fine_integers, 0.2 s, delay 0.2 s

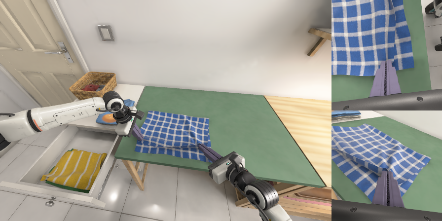R 433 -172 811, 80 37 -47, 44 -90 5, 2. L 490 131 807, 5 -22 -97, -99 13 -8, 2. Base. Head 0 45. Camera 151 0 1341, 71 0 -71, 0 -100 0
43271,-17233,81063,-24710,-6106,-14932,240,48996,13057,80702,19794,-22860,3053,151,0,0,0,15,7868

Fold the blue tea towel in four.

42375,-17713,81168,-24727,-6110,-14922,1546,48382,13316,80630,19801,-22860,3039,2075,-23,-1,0,15,7856
